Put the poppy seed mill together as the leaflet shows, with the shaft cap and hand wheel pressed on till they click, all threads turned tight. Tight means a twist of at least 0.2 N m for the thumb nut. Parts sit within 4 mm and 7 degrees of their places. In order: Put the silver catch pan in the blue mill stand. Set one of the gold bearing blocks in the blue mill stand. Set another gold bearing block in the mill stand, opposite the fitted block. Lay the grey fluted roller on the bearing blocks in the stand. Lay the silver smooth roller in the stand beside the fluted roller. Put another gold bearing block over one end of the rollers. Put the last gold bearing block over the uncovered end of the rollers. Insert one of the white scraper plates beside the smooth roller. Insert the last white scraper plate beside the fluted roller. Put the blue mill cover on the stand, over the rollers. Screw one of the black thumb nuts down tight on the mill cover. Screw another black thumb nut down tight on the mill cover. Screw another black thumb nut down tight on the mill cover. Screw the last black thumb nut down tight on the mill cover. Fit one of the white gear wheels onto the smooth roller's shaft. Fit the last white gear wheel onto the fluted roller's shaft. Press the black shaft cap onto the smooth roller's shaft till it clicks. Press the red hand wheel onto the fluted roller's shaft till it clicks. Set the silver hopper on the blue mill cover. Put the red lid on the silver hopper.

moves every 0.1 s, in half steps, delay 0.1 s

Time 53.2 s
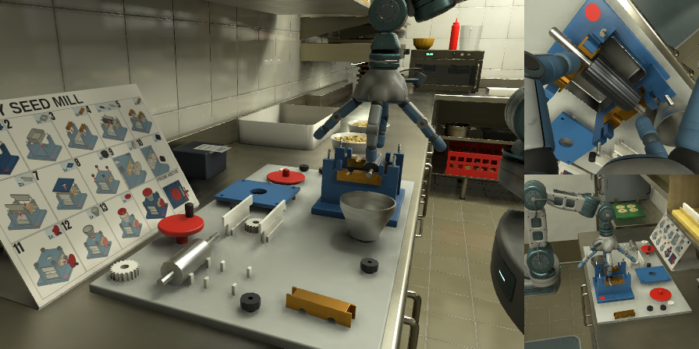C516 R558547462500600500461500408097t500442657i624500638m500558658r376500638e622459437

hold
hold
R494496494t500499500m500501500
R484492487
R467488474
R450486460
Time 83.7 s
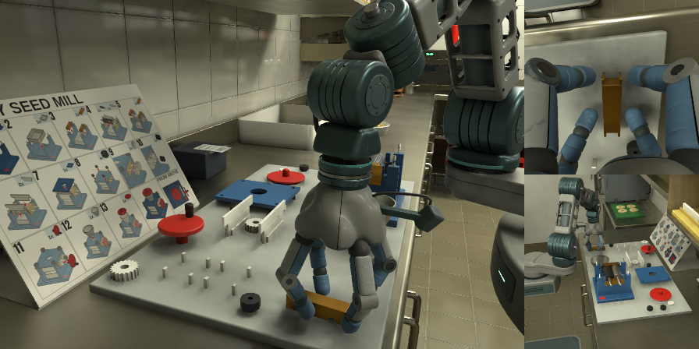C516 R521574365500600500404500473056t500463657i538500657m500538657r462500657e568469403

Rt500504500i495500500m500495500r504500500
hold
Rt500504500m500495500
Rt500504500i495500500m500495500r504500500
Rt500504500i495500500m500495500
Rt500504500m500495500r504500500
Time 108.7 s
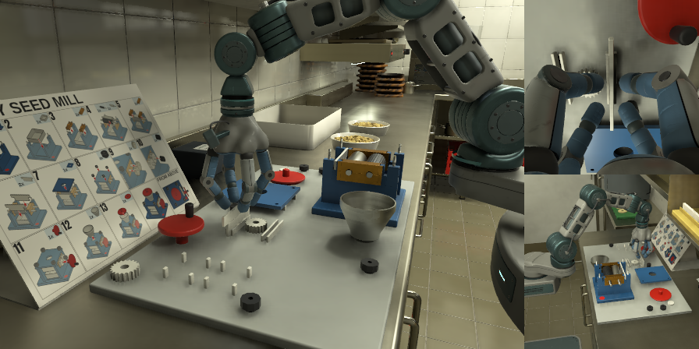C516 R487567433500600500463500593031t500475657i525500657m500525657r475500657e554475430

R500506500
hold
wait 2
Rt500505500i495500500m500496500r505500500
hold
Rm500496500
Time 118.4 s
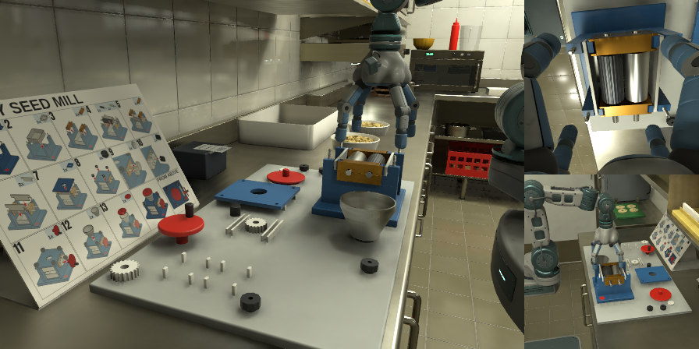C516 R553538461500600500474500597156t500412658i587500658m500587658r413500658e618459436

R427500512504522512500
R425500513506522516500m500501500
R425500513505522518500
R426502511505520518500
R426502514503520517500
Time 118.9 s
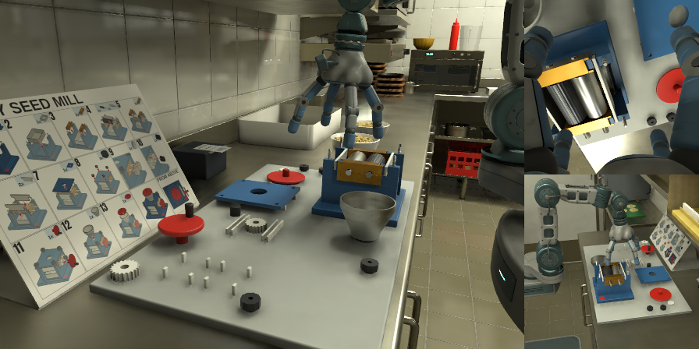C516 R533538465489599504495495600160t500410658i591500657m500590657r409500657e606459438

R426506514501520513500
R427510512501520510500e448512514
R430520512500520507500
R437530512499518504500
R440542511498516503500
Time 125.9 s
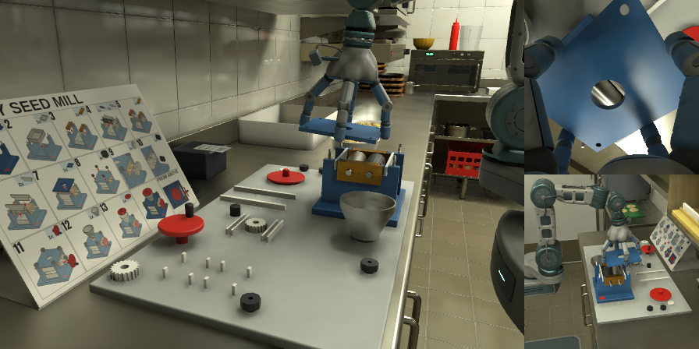C516 R544537466493600503529499596126t500421658i584500658m500567658r416500658e612459436

R551526495495500490500e521500504
R527522499
R512516500
R501508498499500497500i464501503r537501503
Ri464501503r537501503
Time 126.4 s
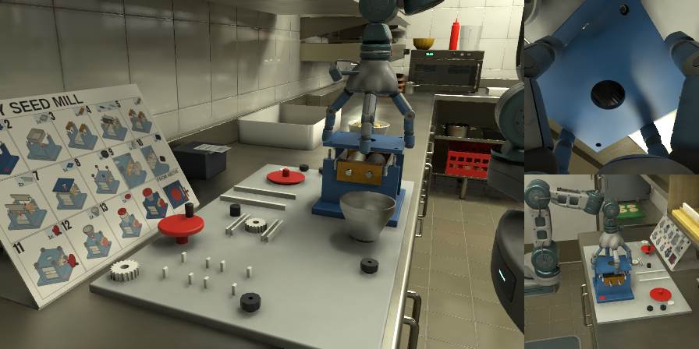C516 R554543465500600500529500596126t500421658i584500658m500567658r416500658e617459436

Ri464501503r537501503
Ri464501503r537501503
Ri464502503r537502503
Ri464502503r537502503
R501500498500502500500i464502503r537502503
R501504498i464502503r537502503
R501508498i464502503r537502503
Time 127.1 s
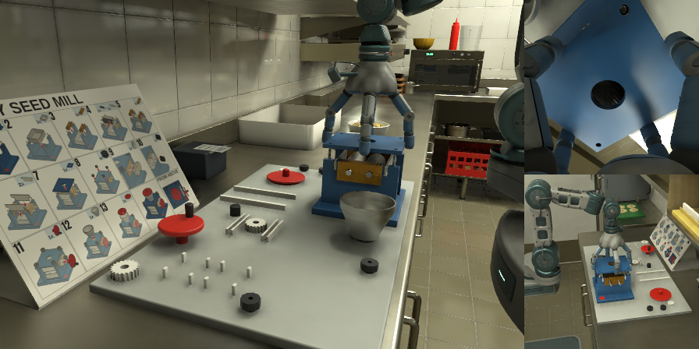C516 R554544465500600500530500595126t500421658i584500658m500567658r416500658e617459436

R500506500i464502503r537502503
R500504500i464502503r537502503
Ri464502503r537502503
Ri464502503r537502503
Ri464502503r537502503
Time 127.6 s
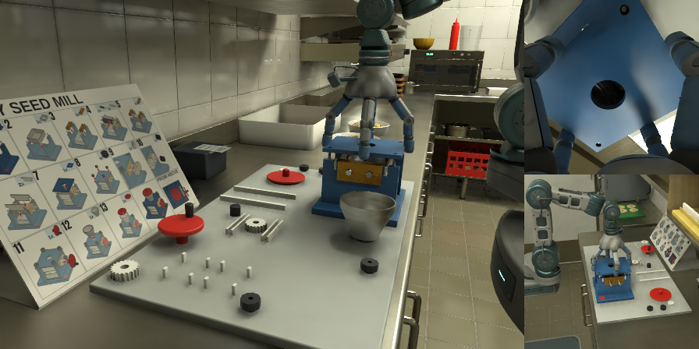C516 R554545465500600500530500595126t500421658i584500658m500567658r416500658e617459437

Ri464502503r537502503
R500498500i464502503r537502503
R500508500i464502503r537502503
R501518498i464502503r537502503
R500518500i464502503m499465496r537502503
R500514500i464502503m499465496r537502503
R500506500i464502503m499465496r537502503
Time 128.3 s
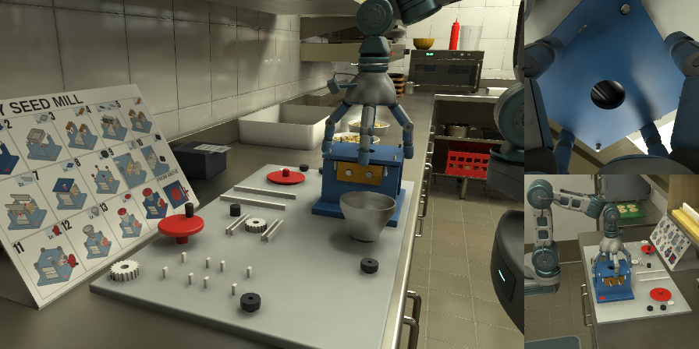C516 R554549465500600500530500595126t500421658i584500658m500567658r416500658e616459437

Ri464503503m499465496r537502503
Ri464503503m499465496r537503503
Ri464503503m499465496r537503503
Ri464503503m499465496r537503503
Ri464503503m499465496r537503503
Ri464503503m499465496r537503503
Ri464503503m499465496r537503503
Ri464503503m499465496r537503503
Ri464503503m499465496r537503503
Ri464503503m499465496r537503503
Ri464503503m499465496r537503503
Ri464503503m499465496r537503503
Ri464503503m499465496r537503503
Ri464503503m499465496r537503503
Ri464503503m499465496r537503503
Ri464503503m499465496r537503503
Ri464503503m499465496r537503503
Ri464503503m499465496r537503503
Ri464503503m499465496r537503503
Ri464504503m499465496r537503503
Ri464504503m499465496r537504503
Ri464504503m499465496r537504503
Ri464504503m499465496r537504503
Ri464504503m499465496r537504503
Ri464504503m499465496r537504503
Ri465504503m499465496r537504503
Ri465504503m499465496r537504503
Ri465504503m499465496r537504503
Ri465504503m499465496r537504503
Ri465504503m499465496r537504503
Ri465504503m499465496r537504503
Rt500521502i466504503m499466496r535504503
R500500500t500510502i484502503m500484500r517502503
Rt500499500i501500500m500501500r499500500
Rt500498500i502500500m500502500r498500500
Rt500496500i504500500m500504500r496500500
Rt500489500i507500500m500519500r493500500
Rt500487499m500528499r493500500
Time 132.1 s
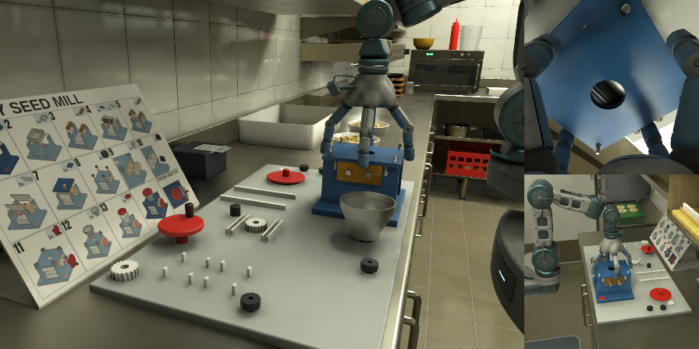C516 R554550465500600500530500595134t500417658i588500658m500570658r412500657e615459437

Rt500491499m500522499r496500500
Rt500497500m500510499
hold
hold
R500498500
R500494500
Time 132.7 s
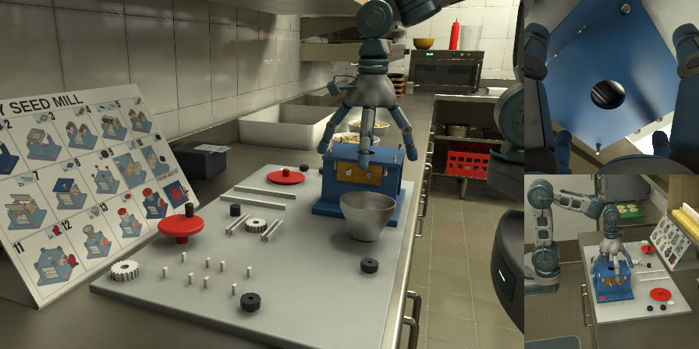C516 R554550465500600500530500595160t500406658i593500658m500594657r407500657e615459437

R500488500
R500482500
R500480500
R500482500
R500488500
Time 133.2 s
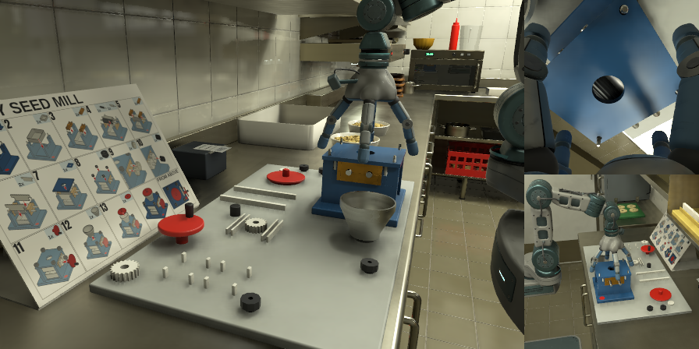C516 R554546465500600500530500595160t500406658i593500658m500594657r407500657e617459436

hold
hold
Rt500501500i499500500m500498500r501500500
R498496503500498500500t500512500i488500500m500488500r512500500
R497490508500492500500m500488500
R495482518500480500500t500510499i490500499m500489500r511500500
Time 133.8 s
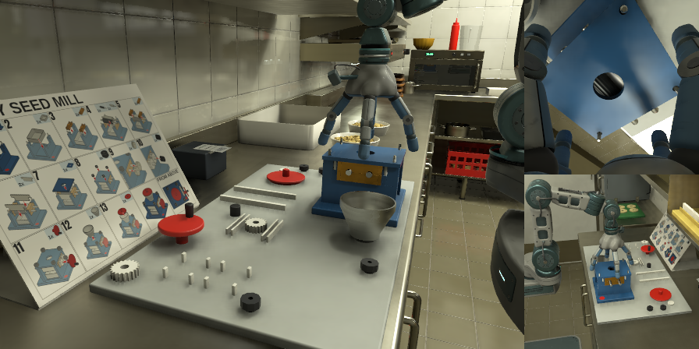C516 R554544466500600500529500596156t500413659i587500658m500588658r412500658e617459437

R493478533500466500500t500510499i490500499m500489499r511500499
R488482547500452500500t500511500i489500500m500489500r511500500
R486488558500442500500t500512500i488500500m500489500r511500500
R485494564500436500500t500512500i488500500m500488500r512500500
R482498567502434501500t500511500i489500500m500488500r511500500
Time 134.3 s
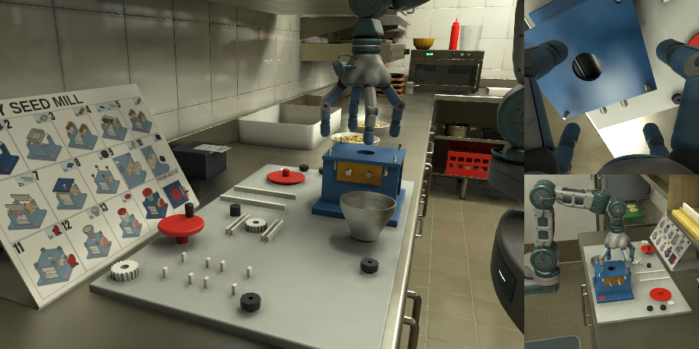C516 R552540475500600500495500600125t500428658i573500658m500573658r427500658e612460440

R483506566502434501500t500511500i489500500m500488500r511500500
R485512564502434501500t500512500i488500500m500488500r511500500
R483520563502436501500t500512500i489500500m500488500r512500500
R484526561502438501500t500512500i488500500m500488500r512500500
R484534557503442499500t500512500i488500500m500488500r512500500
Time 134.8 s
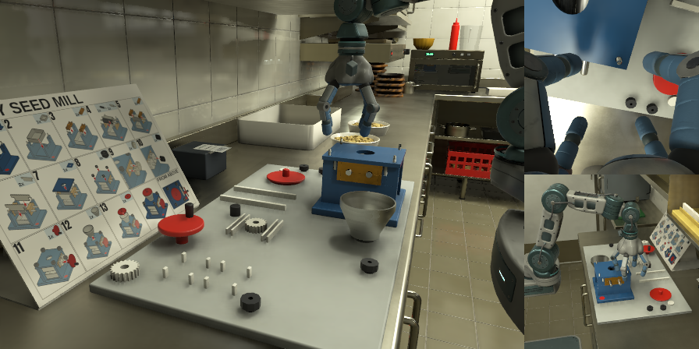C516 R547542493500600499438500579090t500446658i556500658m500556658r444500658e603463450

R487538553503444499500t500512500i488500500m500488500r512500500
R487542553500446500500t500513500i487500500m500488500r513500500e475530541
R488544552500448500500t500513500i487500500m500487500r513500500e477534542
R488544552502448501500t500506500i487500500m500488500r513500500
R485544548502450501500t500505500i494500500m500494500r506500500
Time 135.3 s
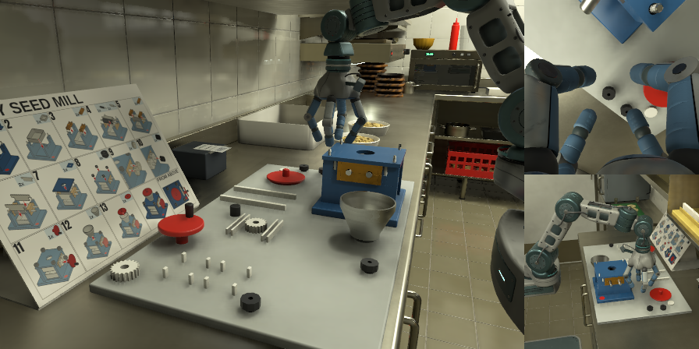C516 R544553509500600499406501533050t500467658i537500658m500536658r463500658e594472463

R486540543502454501500i494500500m500495500r505500500
R489534538502460501500t500506498i494500497m500494497r506500497
R494522527502472501500t500501500i498500500m500498500r502500500
R496514517502484501500r501500500
R498506506502492501500i501500501
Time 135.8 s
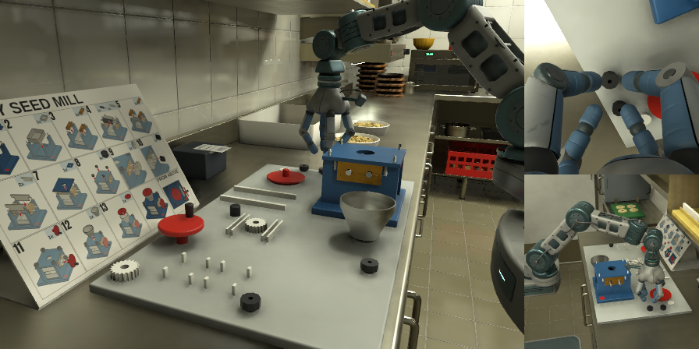C516 R541562519500600499400500498038t500472657i529500657m500529657r471500657e589478469

R499502502t500499500
hold
hold
R500506500500492500500
R498516499500484500500
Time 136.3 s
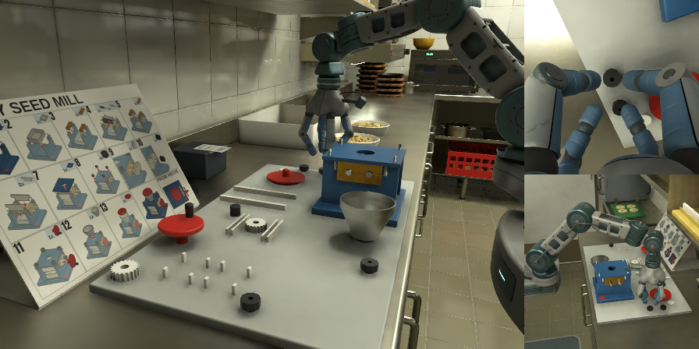C516 R541563519500600500400500494040t500470657i530500658m500530658r471500657e589479469

R498530499500478500500
R500542500500478500500
R501546498500486500500
R501540498500494500500
R500526500
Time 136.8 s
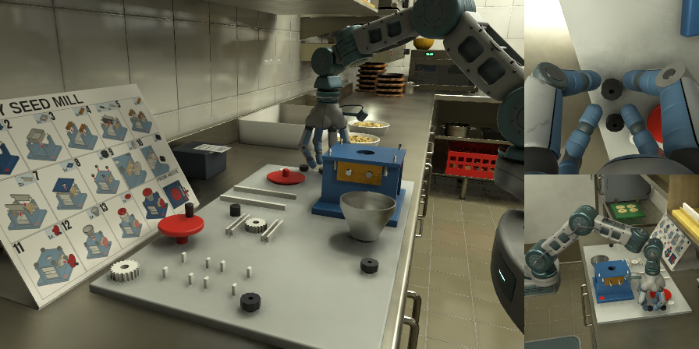C516 R541572519500600500402500480040t500470657i530500658m500530658r471500657e588481471

R500514500
R500506500
hold
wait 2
Rt500505500i495500500m500494500r505500500
hold
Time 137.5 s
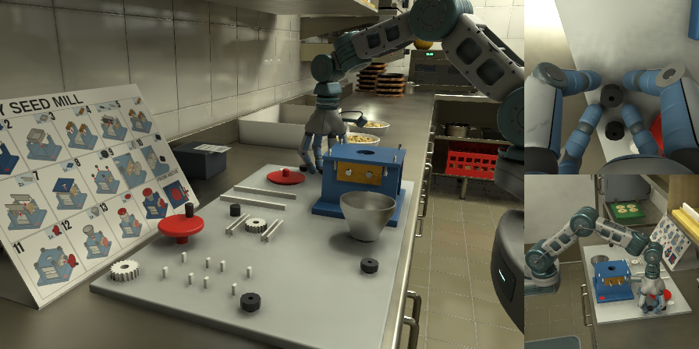C516 R541575519500600500402500479040t500471657i530500658m500530658r471500657e587482472

Rt500505500i495500500r505500500
Rt500505500i495500500m500494500r505500500
Rt500505500i495500500m500494500r505500500
Rt500505500i495500500m500494500r505500500
Rt500505500i495500500m500494500r505500500
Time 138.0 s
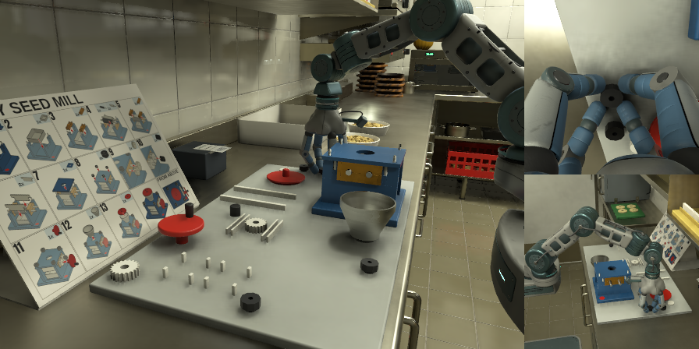C516 R541575519500600500402500479025t500478658i523500658m500522658r478500658e587482472

Rt500500499i499500500m500499500r505500500
Rt500505498i493500497m500492496r506500497
Rt500511494i483500491m500482490r516500491
Rt500518491i474500485m500473484r524500485
Rt500518490i473500484m500472483r526500484
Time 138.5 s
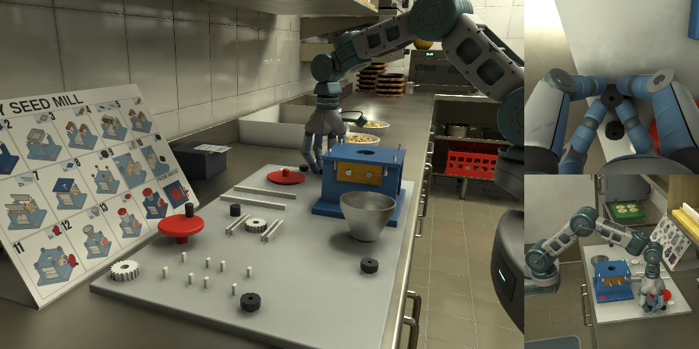C516 R541575519500600500402500479020t500480657i520500658m500519658r481500657e587482472

R500498500r525500485
R500492500
R502480494500494500500
R505464484500486500500
R510448471500474500500
